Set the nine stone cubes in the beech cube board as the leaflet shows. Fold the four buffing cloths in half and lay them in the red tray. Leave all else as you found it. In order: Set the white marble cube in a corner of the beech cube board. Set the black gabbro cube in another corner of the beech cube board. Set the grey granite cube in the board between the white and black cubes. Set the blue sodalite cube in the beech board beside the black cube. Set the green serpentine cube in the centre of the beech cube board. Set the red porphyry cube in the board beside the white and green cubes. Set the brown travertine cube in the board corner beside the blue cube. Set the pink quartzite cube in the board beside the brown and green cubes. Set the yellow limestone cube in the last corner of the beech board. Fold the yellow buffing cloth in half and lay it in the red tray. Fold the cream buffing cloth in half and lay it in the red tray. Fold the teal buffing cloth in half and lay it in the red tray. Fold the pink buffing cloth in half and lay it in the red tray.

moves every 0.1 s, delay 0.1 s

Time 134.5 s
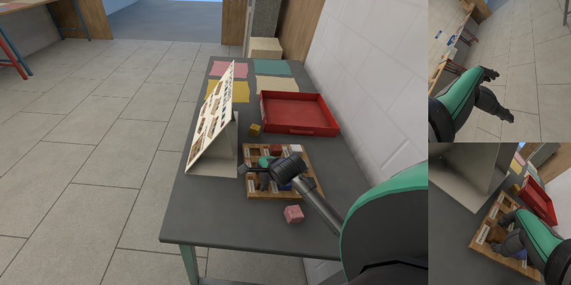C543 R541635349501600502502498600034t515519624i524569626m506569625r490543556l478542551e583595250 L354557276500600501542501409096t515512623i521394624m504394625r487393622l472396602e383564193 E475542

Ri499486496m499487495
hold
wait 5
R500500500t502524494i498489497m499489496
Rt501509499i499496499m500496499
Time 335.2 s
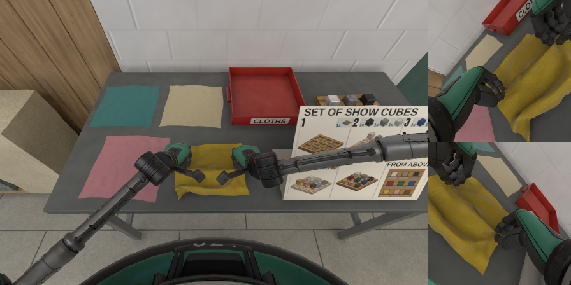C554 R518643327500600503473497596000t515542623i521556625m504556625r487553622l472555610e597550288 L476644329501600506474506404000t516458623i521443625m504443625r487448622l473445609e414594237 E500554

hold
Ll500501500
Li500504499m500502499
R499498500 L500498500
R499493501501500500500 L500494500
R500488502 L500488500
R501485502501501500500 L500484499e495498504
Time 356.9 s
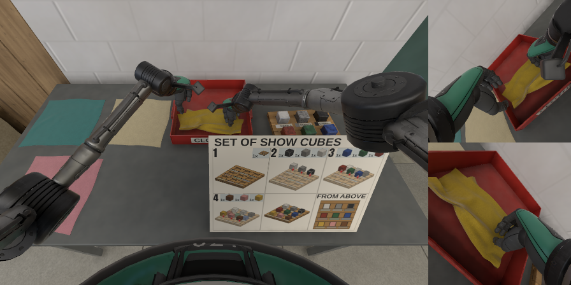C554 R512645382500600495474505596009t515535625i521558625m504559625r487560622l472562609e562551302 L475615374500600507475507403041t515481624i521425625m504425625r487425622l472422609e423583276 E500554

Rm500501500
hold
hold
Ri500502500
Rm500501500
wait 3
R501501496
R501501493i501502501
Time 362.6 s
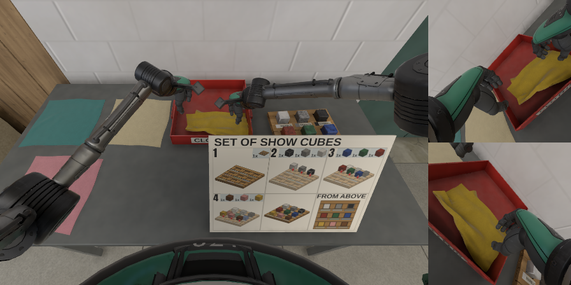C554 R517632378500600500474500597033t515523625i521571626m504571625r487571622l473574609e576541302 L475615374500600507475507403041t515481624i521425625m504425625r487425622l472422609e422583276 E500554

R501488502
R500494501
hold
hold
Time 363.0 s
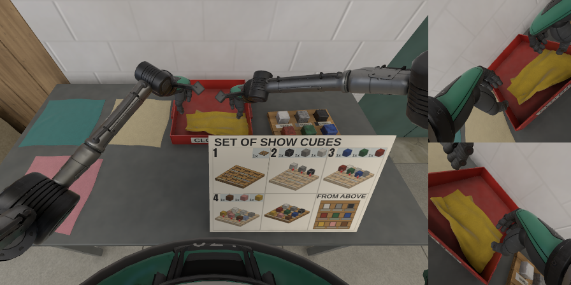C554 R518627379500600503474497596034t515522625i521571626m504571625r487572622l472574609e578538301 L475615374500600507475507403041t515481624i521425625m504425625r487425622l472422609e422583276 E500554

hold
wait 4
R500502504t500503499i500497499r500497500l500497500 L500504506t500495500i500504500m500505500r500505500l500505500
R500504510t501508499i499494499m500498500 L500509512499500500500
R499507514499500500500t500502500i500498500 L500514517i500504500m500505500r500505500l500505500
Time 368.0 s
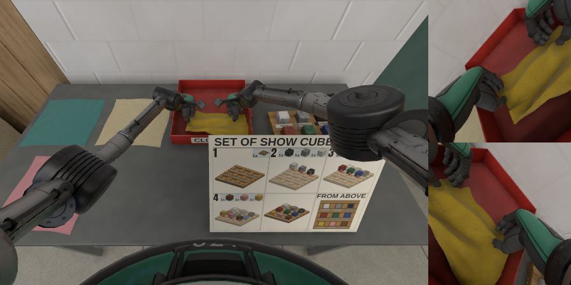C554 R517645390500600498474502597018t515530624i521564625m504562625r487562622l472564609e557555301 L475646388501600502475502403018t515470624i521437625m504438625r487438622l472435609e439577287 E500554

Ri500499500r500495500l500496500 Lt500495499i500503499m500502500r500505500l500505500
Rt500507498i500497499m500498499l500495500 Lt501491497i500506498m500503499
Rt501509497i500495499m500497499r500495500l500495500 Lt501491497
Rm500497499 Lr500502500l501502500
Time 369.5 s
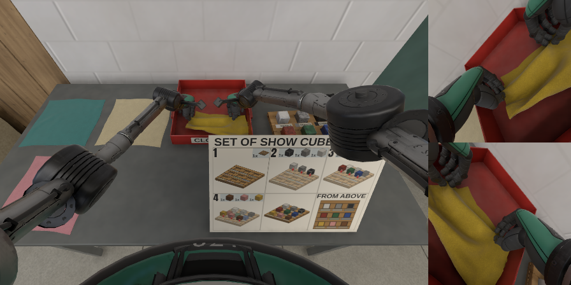C554 R517645389500600498474502597003t515538623i521558625m504556625r487554622l472556609e557555301 L475646388501600502475502403002t516460622i521443624m504443624r487445622l473443609e439577287 E500554

Rr500498500l500498500 Lt500503501i500500501m500500501l500501500
Lt500503501
Lr500501500l500501500
Ll500501500
Lm500501500r500501500l500501500
Rt500504499i500498499m500498499 Lt500496499i500502499m500502499l500501500
Rt500506498i500497499 Lt500494499i500503499r500501500
hold
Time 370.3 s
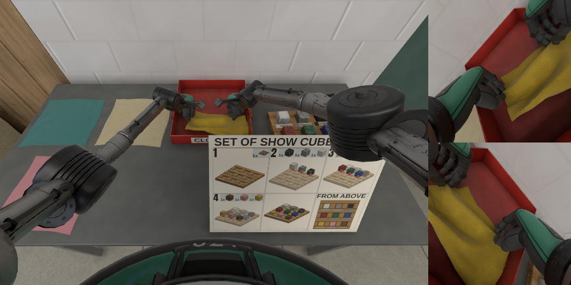C554 R517645389500600498474502597004t515537623i521557625m504556625r487552622l472554609e557555301 L475646388501600502475502403004t516463623i521444625m504444625r487447622l472445609e439577287 E500554

Rm500499500 Lt500496499m500501500
Lt500496499i500503499m500501500r500501500l500501500
Lm500501500
Li499504499m500501500
Ll500501500
Lt500496499m500501500r500501500
Li500504499
Lt500495498
Li500505499m500501500l500501500
Lr500501500
hold
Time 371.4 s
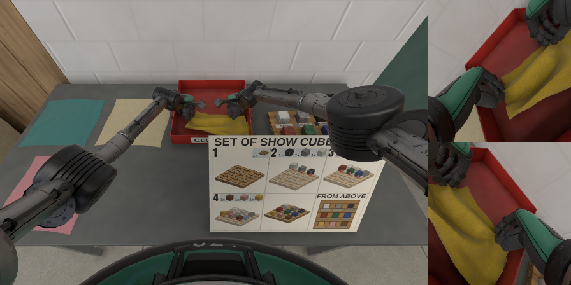C554 R517645389500600498474502597000t515541622i521556624m504554624r487552622l472554609e557556301 L475646388501600502475502403000t516460623i521445625m504447624r487450622l472448609e439577287 E500554

hold
L500501500
R500499500 L500500500
L500499500
R500498500 L499498500
R500497500 L500497500
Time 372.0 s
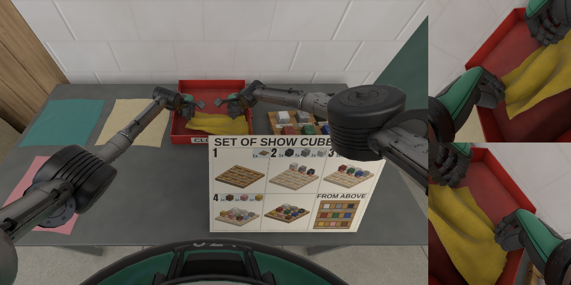C554 R517645389500600498474502597000t515541622i521555624m504554624r487552622l472554609e557555301 L475646388501600501475502403000t515460623i521446625m504447624r487450622l472448609e439577287 E500554

R500496500 L500496500
R500495500e502493503 L501495500
R500494500 L500494500
R500493500 L500493500
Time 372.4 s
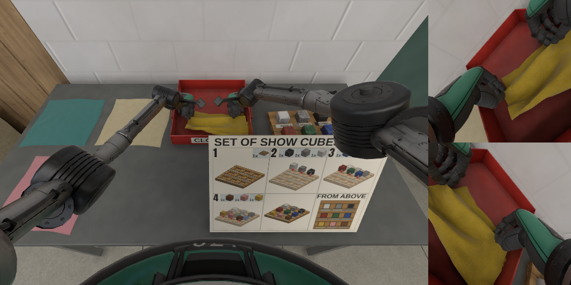C554 R517644389500600498474502597000t515542622i521555624m504554624r487552622l472554609e558553301 L475644388501600502475502403000t515460623i521446625m504447624r487450622l472448609e439577287 E500554

R501492499 L500492500
R500494500 L500494500
hold
hold
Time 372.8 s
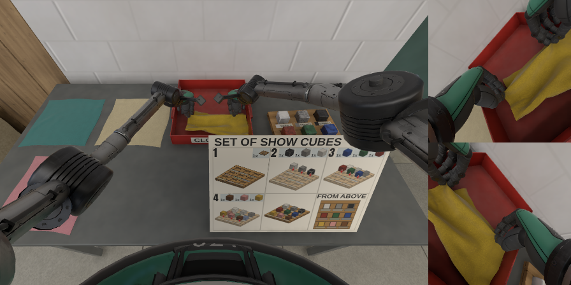C555 R517641389500600498474502597000t515542622i521555624m504554624r487552622l472554609e560551302 L475642388501600502475502403000t515460623i521446625m504447624r487450622l472448609e437577286 E500554

hold
hold
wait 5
R500494496501500499500 L500493497
R500488493502500499500 L500487494501500501500
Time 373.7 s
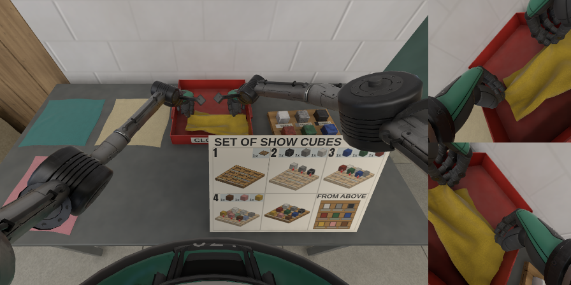C555 R517641389500600498474502597000t515542622i521555624m504554624r487552622l472554609e560551302 L475641388501600501475502403000t515460623i521446625m504447624r487450622l472448609e437577286 E500554

R500481491503500500500 L499481493
R500478489503500501500 L499478492
R500477490502500501500 L499476493501500500500
R499477492502500500500 L499476493
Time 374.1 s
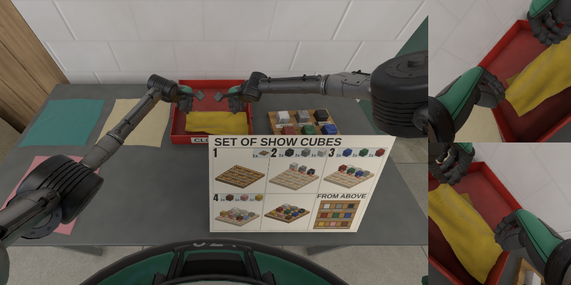C554 R517633386500600502474498596000t515542622i521555624m504554624r487552622l472554609e569543303 L475634385500600503475503403000t515460623i521446625m504447624r487450622l472448609e433579284 E500554

R499477494503500500500e514483499 L499475495502500501500
R499476496504500500500e512483499 L498475497504500501500
R499475497504500500500 L498476497504501500500
R498475497504500500500 L499476497504500500500
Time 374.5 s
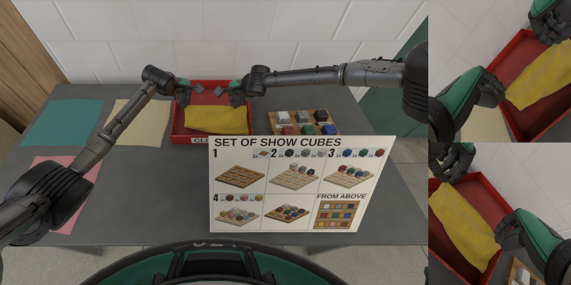C554 R516622383500600508474493596000t515542622i521555624m504554624r487552622l472554609e575536303 L474622383499600507475507404000t515460623i521446625m504447624r487450622l472448609e428580281 E500554

R499476498504500500500 L499475498504500500500
R499475499504500500500 L499475498504500500500e490497500
R498476500504500500500 L498475500504500500500
R498476502504500500500 L498475502504500500500
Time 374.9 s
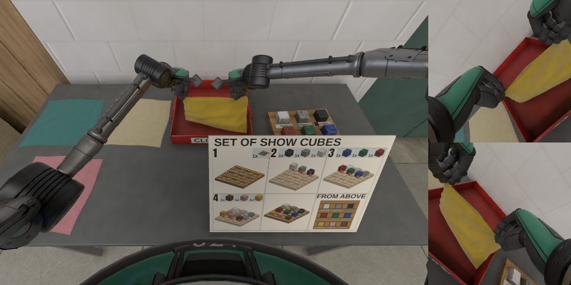C554 R516613382500599513474487596000t515542622i521555624m504554624r487552622l472554609e580531301 L474613382499599513474512404000t515460623i521446625m504447624r487450622l472448609e424580280 E500554

R499477504503500500500e503487499 L499476504504500500500
R499476507503500500500 L499477507504500500500
R499477509504500500500 L499477509503500500500
R500477509504500500500 L499476509503500500500
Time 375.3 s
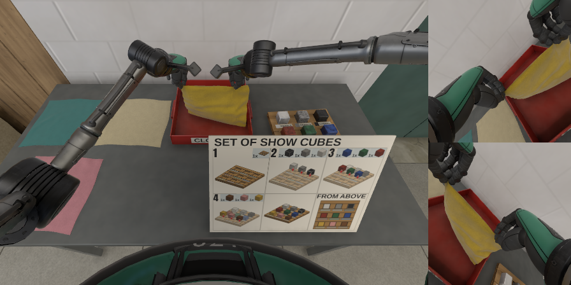C554 R515601385501598519474481595000t515542622i521555624m504554624r487552622l472554609e582526301 L473601385500598520475519405000t515460623i521446625m504447624r487450622l472448609e423578282 E500554

R500477509503500500500 L500477509504500500500
R500477509503500500500 L500477509504500500500
R500477509503500500500 L500477509503500500500
R500478510503500500500e498488500 L500478509503500500500
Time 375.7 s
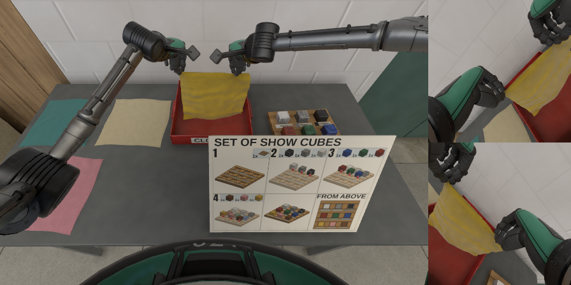C554 R515591389500597524474476594000t515542622i521555624m504554624r487552622l472554609e582523301 L473591389499597525475524406000t515460623i521446625m504447624r487450622l472448609e424575285 E500554

R500483508503500500500 L500482507
R500488505 L500488505502500500500
R500494502 L500494502
hold
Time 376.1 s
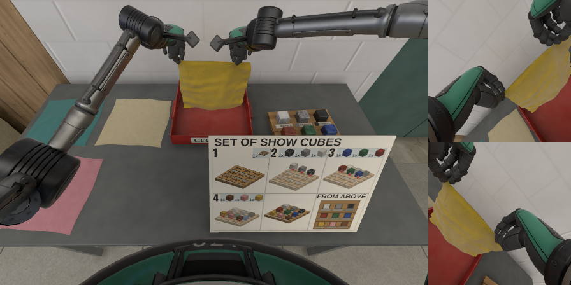C554 R515584392500596528474474593000t515542622i521555624m504554624r487552622l472554609e582520301 L473584392499596528475527407000t515460623i521446625m504447624r487450622l472448609e424572288 E500554

L500499500
hold
hold
hold
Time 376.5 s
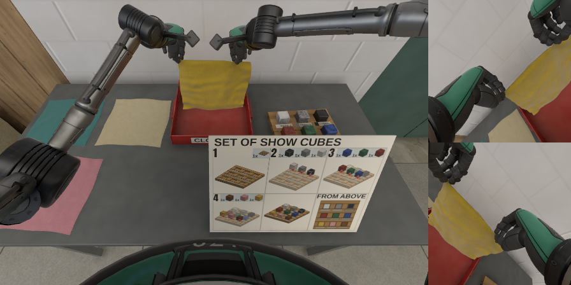C554 R515584392500596528474474593000t515542622i521555624m504554624r487552622l472554609e582519301 L473584392499596528475527407000t515460623i521446625m504447624r487450622l472448609e424572288 E500554

hold
hold
hold
hold
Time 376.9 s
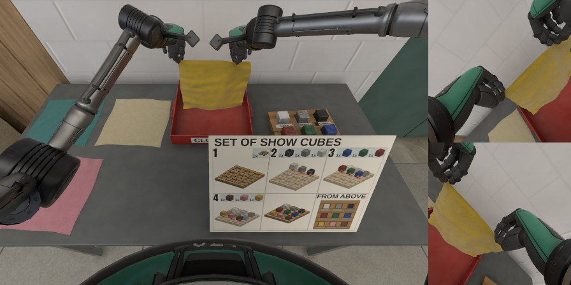C554 R515584392500596528474474593000t515542622i521555624m504554624r487552622l472554609e582519301 L473584392499596528475527407000t515460623i521446625m504447624r487450622l472448609e424572288 E500554

hold
hold
hold
hold
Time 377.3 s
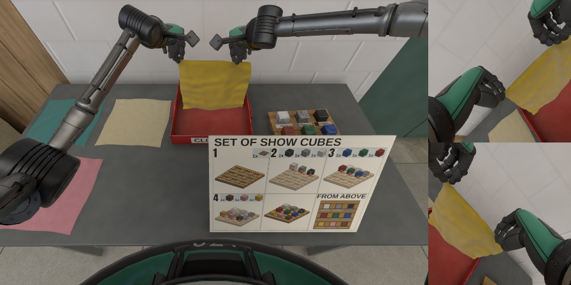C554 R515584392500596528474474593000t515542622i521555624m504554624r487552622l472554609e582519301 L473584392499596528475527407000t515460623i521446625m504447624r487450622l472448609e424572288 E500554

hold
hold
hold
hold
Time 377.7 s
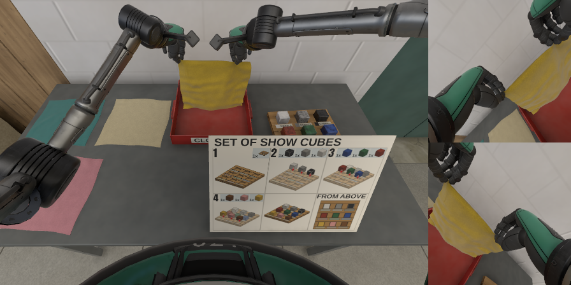C554 R515584392500596528474474593000t515542622i521555624m504554624r487552622l472554609e582519301 L473584392499596528475527407000t515460623i521446625m504447624r487450622l472448609e424572288 E500554

hold
hold
hold
hold
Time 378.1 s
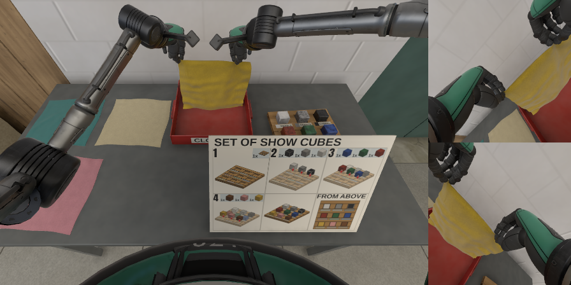C554 R515584392500596528474474593000t515542622i521555624m504554624r487552622l472554609e582519301 L473584392499596528475527407000t515460623i521446625m504447624r487450622l472448609e424572288 E500554

hold
hold
R500506504 L500506503
R500513508 L500513507
R499519507 L500519507
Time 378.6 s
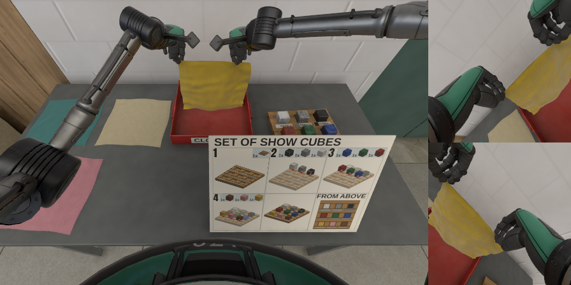C554 R515585393500596528474473593000t515542622i521555624m504554624r487552622l472554609e581520301 L473585393499596528475527407000t515460623i521446625m504447624r487450622l472448609e425572288 E500554

R500521505 L500521505
R500521500 L500520500499500499500
R499518495499500501500 L500519495
R500516488498500501500 L500517488498500500500
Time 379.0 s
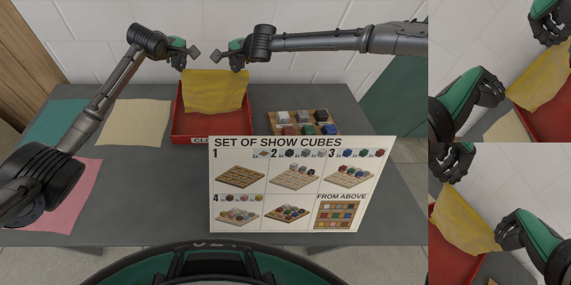C555 R515595394500596527474474593000t515542622i521555624m504554624r487552622l472554609e579526302 L473595394500596527475526407000t515460623i521446625m504447624r487450622l472448609e426574287 E500554

R501516482497500500500e507502497 L500516482497500500500
R501515480496500500500e507500497 L500515480496500500500
R500514481495500500500e505501498 L500515481495500500500
R500514482495500500500e506502497 L501514482494501500500
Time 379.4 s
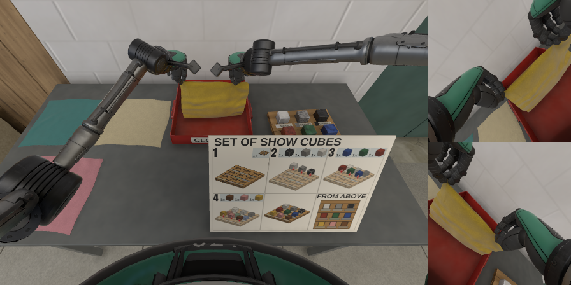C554 R515602387500598522474479594000t515542622i521555624m504554624r487552622l472554609e581528301 L473602387500598522475521406000t515460623i521446625m504447624r487450622l472448609e424578282 E500554

R501515482495500500500e505503498 L501514482494501500500
R501515482494500500500e504501498 L500514482495500500500
R501515482494500500500 L500514483495500500500
R500515482495500500500 L501515483495500500500
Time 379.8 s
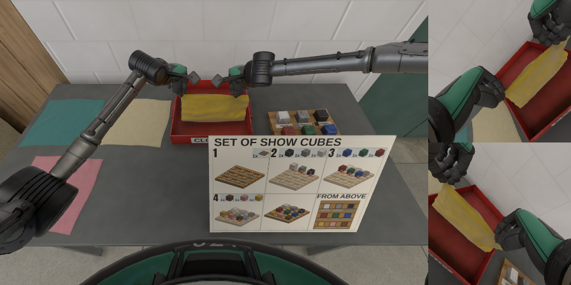C554 R515608380500599515474485595000t515542622i521555624m504554624r487552622l472554609e583529300 L473608380500599515474515405000t515460623i521446625m504447624r487450622l472448609e422581278 E500554

R501516482495500500500 L501516483495500500500
R501516483495500500500 L500517483495500500500
R501516485496500499500 L500516484495500500500
R500513488496500499500 L501512488496500500500
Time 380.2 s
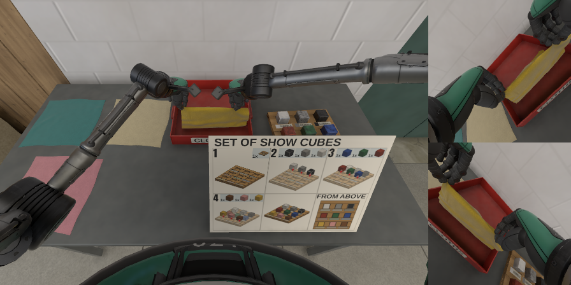C554 R515616372500600507474493596000t515542622i521555624m504554624r487552622l472554609e584531300 L473616371500600507474507404000t515460623i521446625m504447624r487450622l472448609e421583275 E500554

R500508491497500500500 L500508492497500500500
R500504496 L500505496
R500501499
hold
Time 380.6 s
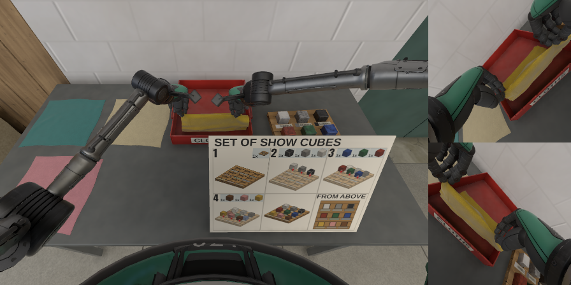C554 R516619368500600504474496596000t515542622i521555624m504554624r487552622l472554609e585533300 L473619368500600503474503403000t515460623i521446625m504447624r487450622l472448609e420584273 E500554

hold
hold
hold
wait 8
R500504501 L500504500
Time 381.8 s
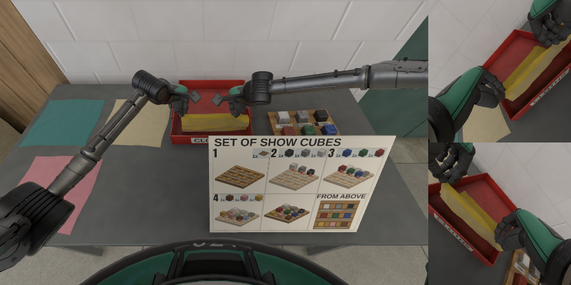C554 R515619368500600504474496596000t515542622i521555624m504554624r487552622l472554609e585533300 L473619368500600503474503403000t515460623i521446625m504447624r487450622l472448609e420584273 E500554

R501509502 L500509502
R501513504 L501513504
R502514507e492506503 L502514506
R501512509501500500500 L501513507501499501500
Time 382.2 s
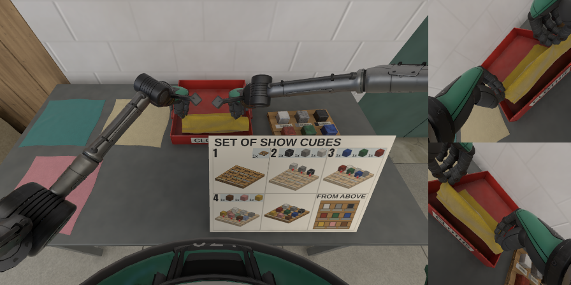C554 R516623370500600504474496597000t515542622i521555624m504554624r487552622l472554609e584535300 L474623369500600503474503403000t515460623i521446625m504447624r487450622l472448609e421585273 E500554

R501510511502500500500 L501511509502499501500
R501509513 L501510512502500500500
R501508515502500500500 L501509514502500500500
R500508516502500500500 L501508516502500500500
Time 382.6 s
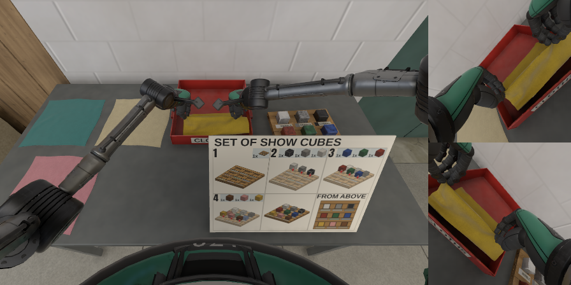C554 R516628374500600505474495596000t515542622i521555624m504554624r487552622l472554609e580538301 L474628373500600505475505403000t515460623i521446625m504447624r487450622l472448609e424585274 E500554

R500508517502499500500 L501507517502500500500
R500507517502500500500 L500508516502500500500
R500507517503500500500 L500508516503500500500
R500507518503500500500 L500508516503500500500
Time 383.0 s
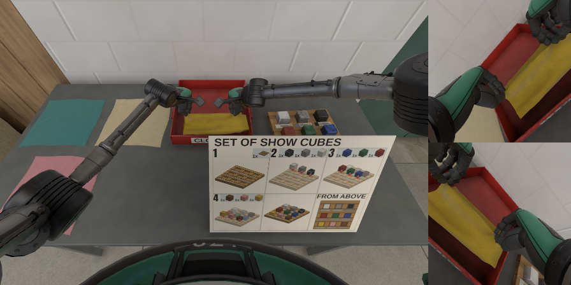C554 R516631382500600508474493596000t515542622i521555624m504554624r487552622l472554609e574542302 L474632381499600508475507404000t515460623i521446625m504447624r487450622l472448609e428583278 E500554

R501507518503500500500 L501507518503500500500
R500506519503500500500e481507502 L501507518503500500500
R500507518503500500500 L500507518503500500500
R500507516503500500500 L500508515503500500500
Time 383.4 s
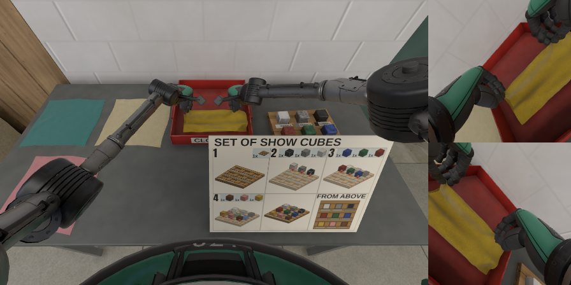C554 R516635390500599512474489596000t515542622i521555624m504554624r487552622l472554609e567546303 L475635389499599512475511404000t515460623i521446625m504447624r487450622l472448609e433580283 E500554

R500508512502500500500e486517497 L501509511503500499500
R500510506 L500511504
R501512500 L500512498500500500500
R499510496 L500510496
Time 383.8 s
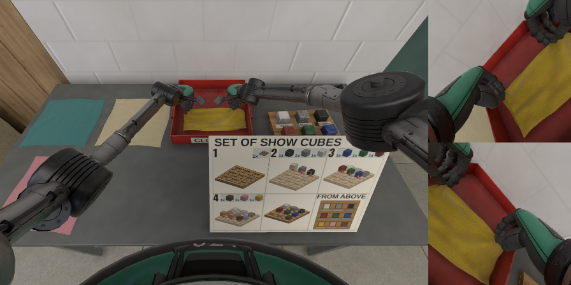C554 R517639395500599514474486596000t515542622i521555624m504554624r487552622l472554609e561552302 L475639393500599515475515404000t515460623i521446625m504447624r487450622l472448609e437578286 E500554

R500508495500500500500 L500507496
L500505496
L500502498499500500500
R500500500
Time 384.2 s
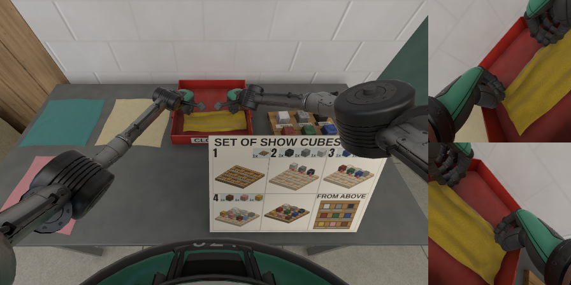C554 R517642394500599514474486595000t515542622i521555624m504554624r487552622l472554609e560554301 L475643392500599515474514404000t515460623i521446625m504447624r487450622l472448609e438579285 E500554

hold
hold
hold
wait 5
R500494497499500500500 L499494498
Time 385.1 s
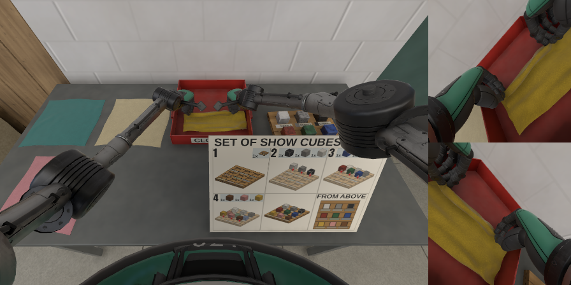C554 R517642394500599514474486595000t515542622i521555624m504554624r487552622l472554609e560554301 L475643392500599514474513404000t515460623i521446625m504447624r487450622l472448609e438578285 E500554

R500489494 L499488495
R501484492499500500500 L499483492499500500500
R500481490499500500500 L500480490498500500500
R500480488498500500500 L499480489
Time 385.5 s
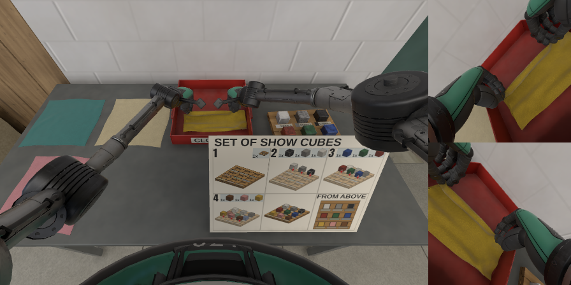C554 R517638392500599513474487596000t515542622i521555624m504554624r487552622l472554609e565550302 L475639390500599513474513404000t515460623i521446625m504447624r487450622l472448609e435580283 E500554

R500481487 L499481489498500500500
R500482486498500500500 L499483488
R500483485497500500500e514483500 L500482487498500500500e487501495
R500482485497500500500 L499482485497500500500
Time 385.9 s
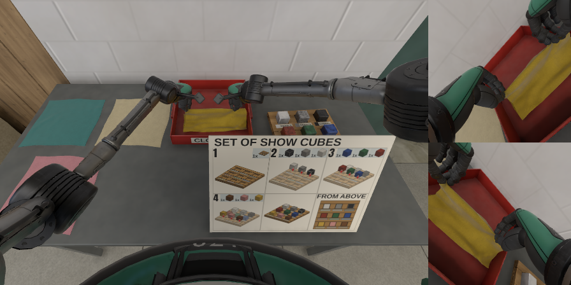C554 R516629385500599511473490596000t515542622i521555624m504554624r487552622l472554609e574544302 L474630384500599511475510404000t515460623i521446625m504447624r487450622l472448609e430582280 E500554

R499482484497500500500 L500482484497500500500
R499483483497501500500 L500483484497500500500
R500485482497500500500 L499484483497500500500
R500489482497500500500 L499488482497500500500
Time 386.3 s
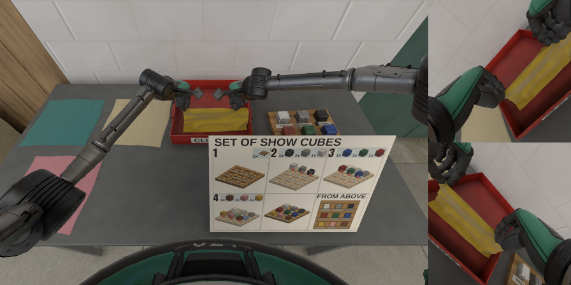C554 R516621378500600507474494596000t515542622i521555624m504554624r487552622l472554609e580538301 L474622377500600507475506403000t515460623i521446625m504447624r487450622l472448609e425582278 E500554

R499493481497500500500 L499492481497500500500
R499496478496500500500 L500497479497500500500
R499500476496500500500e508494497 L500501477496500500500
R499504476496500500500 L499504477496500500500
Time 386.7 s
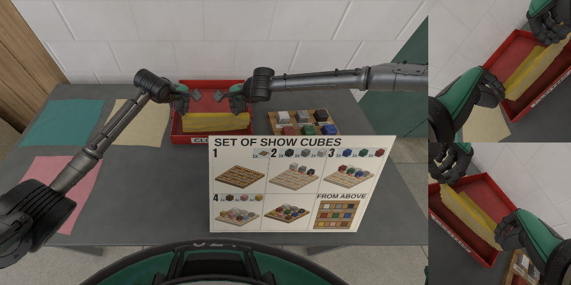C554 R516619370500600503474497596000t515542622i521555624m504554624r487552622l472554609e585535299 L474619369500600503475503403000t515460623i521446625m504447624r487450622l472448609e421584274 E500554

R500507479496500500500 L499506480496500500500
R500511487495500500500 L500511488495500500500
R500514495495500500500 L500514496495501500500
R500515499 L500515500496501500500
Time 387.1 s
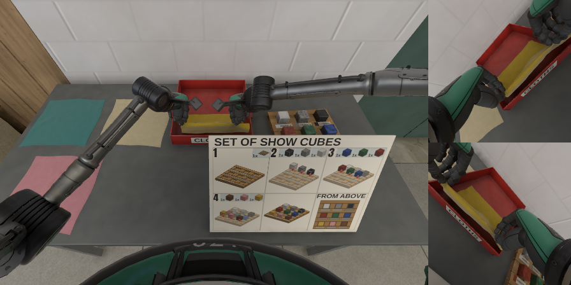C554 R516622362500600497474503596000t515542622i521555624m504554624r487552622l472554609e587535298 L474622361500600497475497403000t515460623i521446625m504447624r487450622l472448609e419586270 E500554

R500513500498500500500 L500512501498500500500
R500506500 L500506500
hold
hold
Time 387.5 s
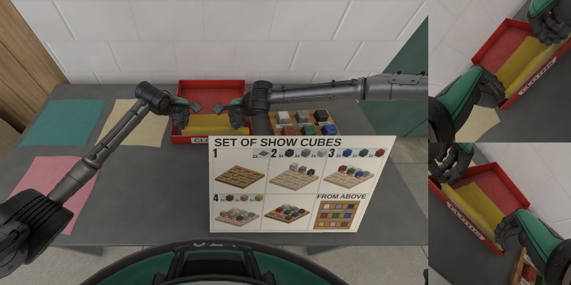C555 R516627361500600493474507596000t515542622i521555624m504554624r487552622l472554609e585537298 L474627361500600493474493404000t515460623i521446625m504447624r487450622l472448609e420586270 E500554

R500500500
hold
hold
L500500500
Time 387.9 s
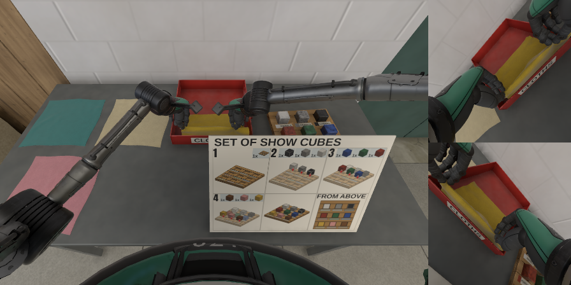C554 R516627361500600493474507596000t515542622i521555624m504554624r487552622l472554609e585537299 L474627361500600493474494404000t515460623i521446625m504447624r487450622l472448609e420586270 E500554

hold
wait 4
R500501504 L501501504501500500500
R500503509502500500500 L501503509
R500504513503500500500 L501504513502500500500
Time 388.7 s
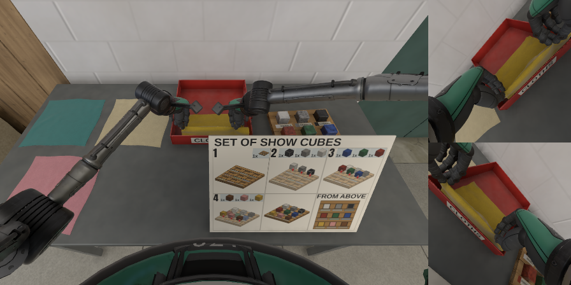C554 R516627361500600493474507596000t515542622i521555624m504554624r487552622l472554609e585537299 L474627361500600494474494404000t515460623i521446625m504447624r487450622l472448609e420586270 E500554

R501505516503500500500e492502503 L501505515503500500500
R501506517503500500500 L501506516504500500500
R500506516503500500500 L501506516504500500500
R501506516504500500500 L501506516503500500500
